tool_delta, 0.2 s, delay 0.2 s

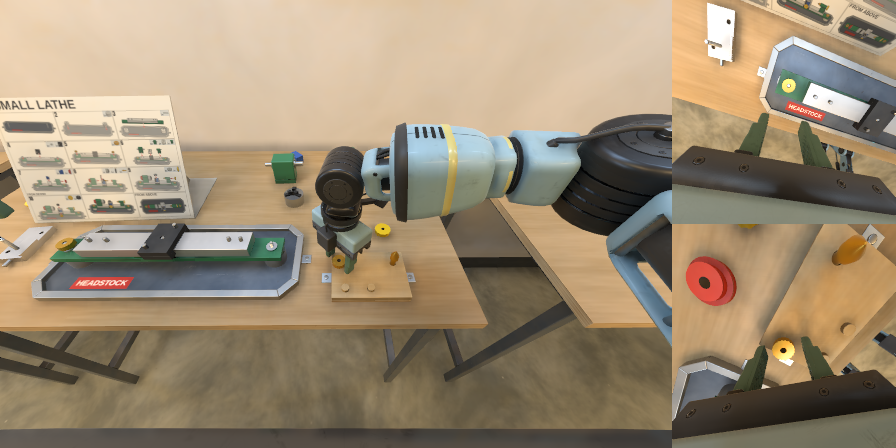R 8 404 282, -1 100 0, 68 0 -73, 48. L -580 254 272, 0 100 1, 99 -1 12, 42. Base. Head 0 46. Camera 444, 0 72 69, 100 0 0

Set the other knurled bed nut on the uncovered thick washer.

R500500506500500500500 L500500500 B500500500
